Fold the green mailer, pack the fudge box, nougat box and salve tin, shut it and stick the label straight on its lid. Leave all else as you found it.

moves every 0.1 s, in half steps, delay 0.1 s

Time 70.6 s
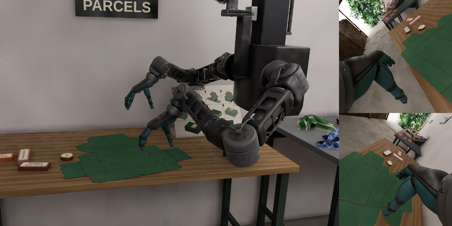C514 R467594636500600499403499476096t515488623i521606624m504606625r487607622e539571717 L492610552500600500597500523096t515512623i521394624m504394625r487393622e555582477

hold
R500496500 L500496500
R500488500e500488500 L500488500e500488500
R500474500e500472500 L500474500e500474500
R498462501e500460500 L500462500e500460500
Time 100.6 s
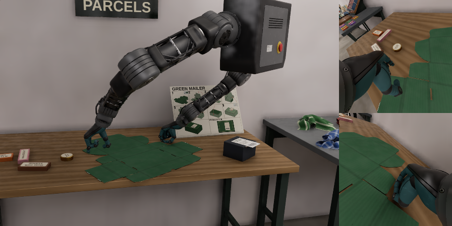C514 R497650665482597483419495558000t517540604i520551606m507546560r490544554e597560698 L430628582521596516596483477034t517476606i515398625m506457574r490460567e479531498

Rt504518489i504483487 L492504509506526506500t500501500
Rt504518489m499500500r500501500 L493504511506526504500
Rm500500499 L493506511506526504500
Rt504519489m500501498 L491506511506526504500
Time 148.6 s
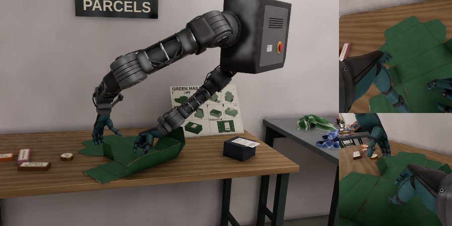C514 R468640603461582459428500569023t515520624i515573626m506544575r490540567e565564664 L438628608542589481567456441096t515532611i521375611m504374612r487374609e468537525

R501520502e513514481 L505524496
R501520502e511512482
R500520500e510512480
R502526499t499501500e508512479
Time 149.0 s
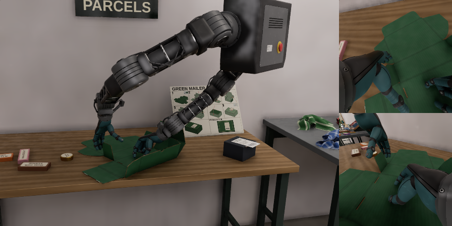C514 R468644603461582459428500569023t516520624i515573625m506544575r490540567e568567660 L440633607542589481567456440096t515532611i521375611m504374612r487374609e469539526

R503528497t498502500
Rt497503500
Rt497504500
Rt496504500i498503501
Ri498504501
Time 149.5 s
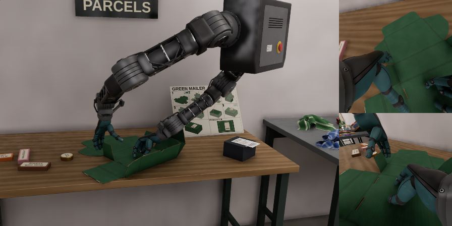C514 R468644603460582458427500569024t517519624i515571625m506543575r490540567e569569659 L439633607542589481567456440096t515532611i521375611m504374612r487374609e469539526

Rt495505500
L500498494
Rt495505500i498504501
Rt495505499i498504500 L500498494
Rt495505499i499505500
Rt495506499i499505501
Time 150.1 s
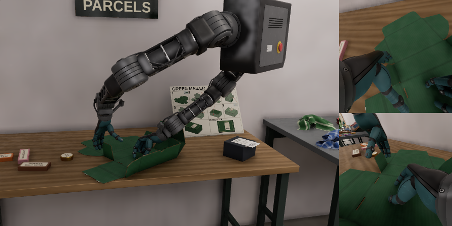C514 R468644603460582458427500569023t516519625i515572625m506543575r490540567e569569659 L439632607542589481567456440096t515532611i521375611m504374612r487374609e469539525

hold
Rt498505500i500499501m500500499r500500499 L503500495
Rt499509499i501494500m500500497r500500497 L508500491
Rt499511498i501491498 L513502487
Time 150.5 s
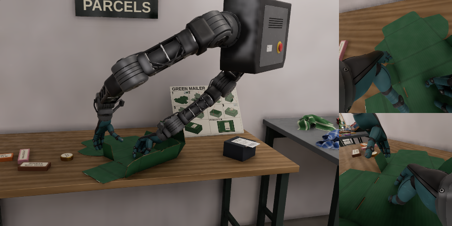C514 R468644603460582459428500569023t516519624i515572625m506543574r490540566e569569659 L440632606542589481567456440096t515532611i521375611m504374612r487374609e469539525

Rt499510499i501493499m500500497r500500497 L515502487
Rt497505499i499497500m500500497r500500497 L516502486
Rt496501500i499500501m500500497r500500497 L516502486
Rt496499500i499501501m500500497r500501498 L513502487
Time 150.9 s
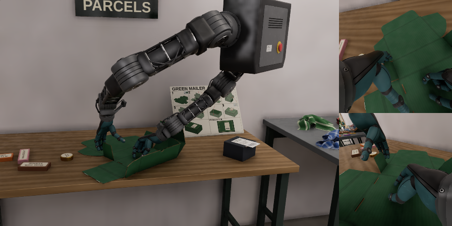C514 R467644603460582459428499569015t519525624i516568624m506544570r490540562e569569658 L442633604542589481567456440096t515532611i521375611m504374612r487374609e469538522

Rt496498500i499502501m500500499 L510502491
Ri499503501m500500501r500501501 L510500491m500503502
Rr500500502 L513492489501500502500m500505503
Rt496498501i499504501m500500502 L516484484501500504500m500506503
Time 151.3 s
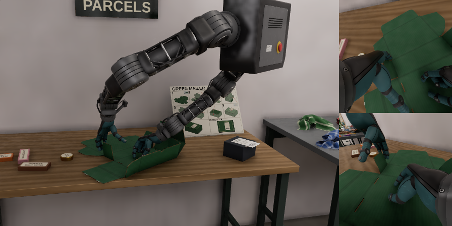C514 R467644603459582459428499569016t519524624i516568624m506543569r490541561e569569658 L443632603541589482567457440096t515532611i521375611m504370610r487374609e470538521

Rm500500502r500499502 L519482481501498504500m500508504
Rt496497501m500500502 L521484480503498503500
L523486480503498503500m499509504
Rm500500501r500500501 L525486475503500503500m499511504
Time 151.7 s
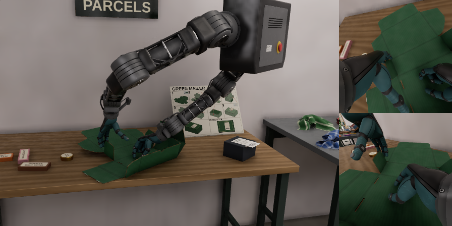C514 R467644603460582459428499569015t519525624i516568624m506543571r490540563e569569658 L446628601538591485569461439096t515532611i521375611m505369610r487374609e470535515

Rm500500501 L530486471504500505500m499512505
L534488468502498506500m499513505
Rr500500501 L537490467501498504500m499513505
L539494464503498503500m499514505
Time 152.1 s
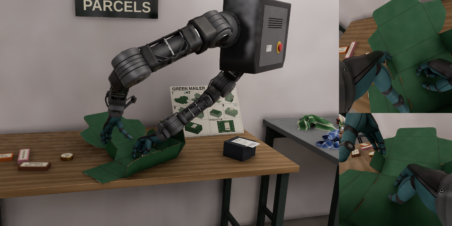C514 R467644603460582459428499569015t519525624i516568624m506543572r490540564e569569658 L450624597533594488572467439096t515532611i521375611m504371610r487374609e472532508

Rm500500501 L538498462503498503500
L540502461503498503500m499513505
L541506463501498504500
L539510464501498504500m499511505
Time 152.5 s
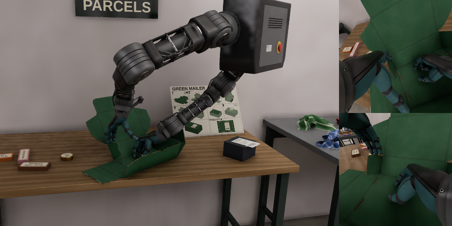C514 R467644603460582459428499569015t519525624i516568624m506543573r490540565e569569658 L456622592529596492573473438096t515532611i521375611m504375612r487374609e475528500

L535514467501498502500
L532514470500500500500
L532516470500500500500m499507504
L525514475500500500500m499505503
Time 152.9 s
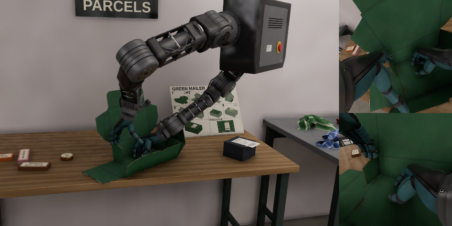C514 R467644603460582459428499569015t519525624i516568624m506543573r490540565e569569658 L462623587525597495575478437096t515532611i521375611m504380614r487374609e478525495

L518510484m499503502
Lm500501501
Lm500500501
Lm500499500
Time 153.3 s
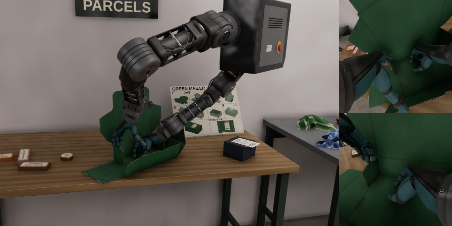C514 R467644603460582459428499569015t519525624i516568624m506543573r490540565e569569658 L464624585524597496575479437096t515532611i521375611m504380615r487374609e479524493

L504512492503502501500m500498499
L504520486509510510500m500497499
L504528480516516518500
L505532477518516522500m500498500
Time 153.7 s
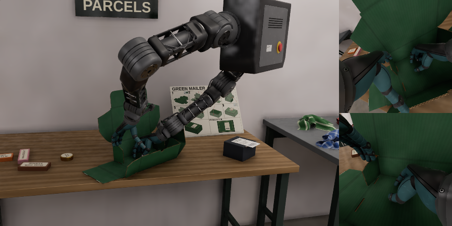C514 R467644603460582459428499569015t519525624i516568624m506543573r490540565e569569658 L464626584518598501573487433096t515532611i521375611m504376613r487374609e480524492

R512510498501494489500t497495500i499505501e503502503 L511534482516508518500
R520476504499482473500t496492501i498508502e502492539 L516532492513494515500
R527442510498472461500t497488500i498511501m500500501r500500501e490472571 L520526504512482511500m499505503
R524414515497466459500t499489500i499510500e473450583 L518516515506474504500m499507504
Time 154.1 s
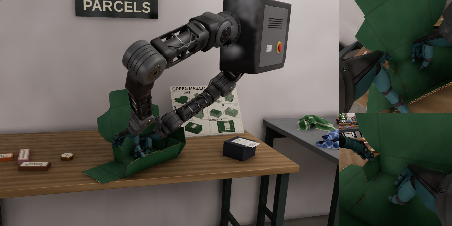C514 R470641603473586456423508563024t516520624i515575626m506543573r490540565e570568661 L464631582503599513573507432096t515532611i521375611m504370610r487374609e484526489

R521410514495464460500e461438574 L510510518499472498500m499508504
R523410511494462458500 L509508514497472497500m499508504
R533414516498462467500 L513508513496472495500t501498501m499509504e498528520
R545420529501460485500 L515508514496472495500t502498501e496528520
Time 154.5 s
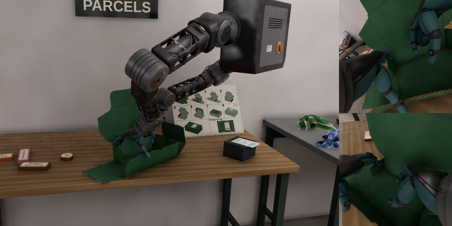C514 R476624606509587452415532542037t515510624i515583625m506543574r490540566e563558676 L466631585498599515584509447096t514533610i521375611m504371611r487374609e485531490

R557436544504460507500 L514508516496472495500m499509505
R563452555506462525500 L514510516496472495500t502498501m499509504
R564466554506464536500 L513510515496474495500t501498502
R559476552504466539500 L513510513496478495500
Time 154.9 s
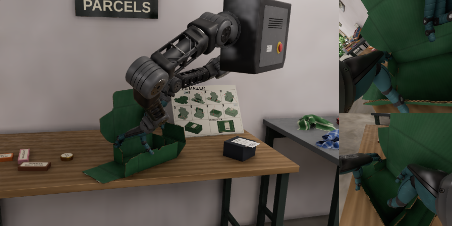C514 R487612616512590459404522520038t515510624i515583625m506543574r490540566e569550692 L468631589497599514593508464096t515532610i521375611m504374612r487374609e485537494

R554484548502464539500e586478568 L510510511496480495500m500507504
R551490544502464539500e583476559 L506508511496480493500t502498501
R547494541501464540500e580474549 L505508509498484494500
R544498538500464538500 L504508505498492494500
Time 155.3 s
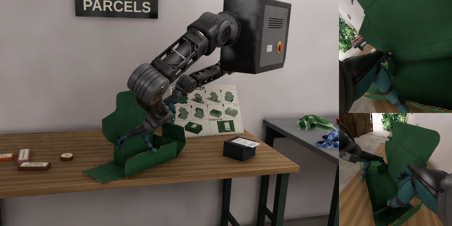C514 R497608626495593463400493495038t515510624i515583625m506543574r490540566e587547706 L469631591496599512597506477096t515532611i521375611m504376613r487374609e486543497

R540502537498462539500 L504510501t502499501m500504503
R535506537498462539500
R535508535497462537500 L502510499499498496500
R532510534499462536500 Lt501500500m499504502
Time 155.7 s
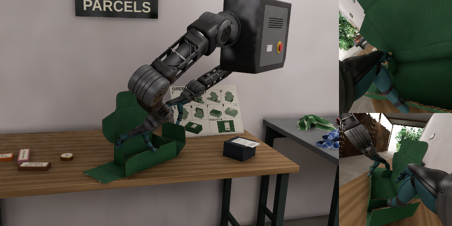C514 R505609633480589459411466469038t515510624i515583625m506543574r490540566e599541714 L469631591496599511598506479096t516531612i521375611m504375613r487374609e486544499

R532510534498462539500
R532514532497462537500e509488508
R533524531498464539500t500501500i500499500e510506499 Lt501500500
R533536529497468541500
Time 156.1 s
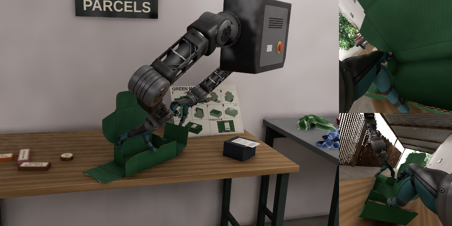C514 R511611640469582451435445448038t515510624i515583625m506543574r490540566e602535717 L469631591496599511598506480096t515532611i521375611m504375612r487374609e486544499

R529550524495478542500
R522568516493492536500 Lm500504502
R515582506491506530500
R509586501490516527500
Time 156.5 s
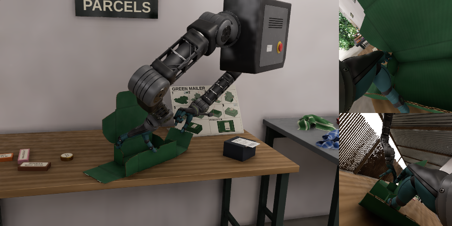C514 R515622644454569444459428444036t515511624i515582625m506543574r490540566e605544713 L469631591496599511598506480096t515532611i521375611m504375612r487374609e486544499

R506570498492518520500
R504538499495512510500 Lt500499500
R501512502 Lm500504503
Rt500499501
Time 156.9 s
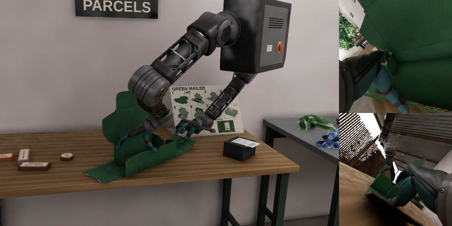C514 R516633643441559445464420452036t515512624i515582625m506543574r490540566e607558702 L469631591496599511598506480096t515532611i521375611m504374612r487374609e486544499

hold
R503492503
R508474510
R513460515
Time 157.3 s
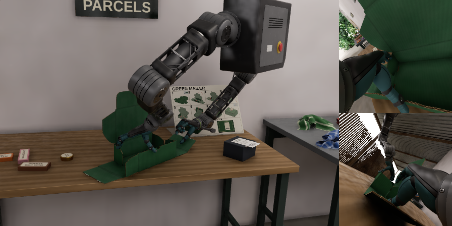C514 R516632644441560445463420452037t515511625i515582625m506543574r490540566e607558703 L469631591496599511598506480096t515532610i521375611m504374613r487374609e486544499

R516456518t500500499
R516456516 Lt500500501m501505502
R514452516 Lt501500500
R514448516
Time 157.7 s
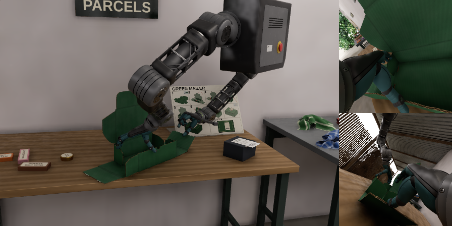C514 R519623647441560446463420452036t515511624i515582625m506543574r490540566e613552708 L469631591496599511598506480096t515532610i521375611m504375612r487374609e486544499

R515444518 Lt501500500
R516444516e525458525
R516444516 Lt500499500
R513454513
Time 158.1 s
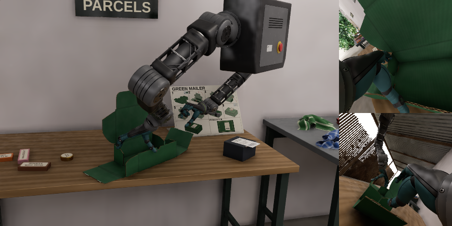C514 R522612651441560446463420452037t515511624i515582625m506543574r490540566e619544713 L469631591496599511598506480096t515533610i521375611m505375612r487374609e486544499

R507476508
R503492501 Lm500503503
Lt501499501
Lt501500501m499503503
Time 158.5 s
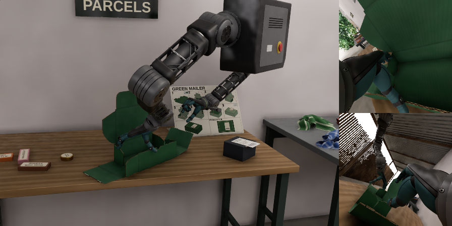C514 R523607652441560446463420452037t515511624i515582625m506543574r490540566e622540715 L469631591496599511598506480096t514533609i521375611m504375612r487374609e486544499

L503508501
Lt501500500
hold
Lm501505502
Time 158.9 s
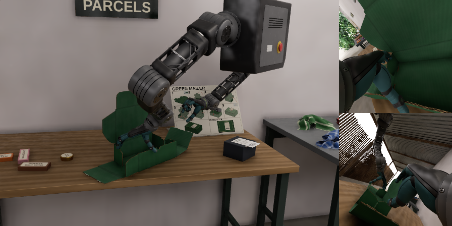C514 R523607652441560445463420452037t515511624i515582625m506543574r490540566e622540715 L469631591496599511598506480096t515534609i521375611m503373612r487374609e486544499

hold
hold
hold
R508512512511500490500t500499500i500501500
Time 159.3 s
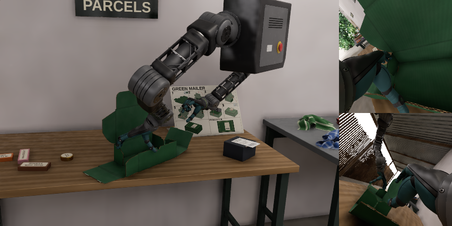C514 R523607652441560445463420452037t515511624i515582625m506543574r490540566e622540715 L469631591496599511598506480096t515534609i521375611m504374612r487374609e486544499

R516522522522502478500
R518526530527502474500
R520526529529500473500
R518530528529500473500
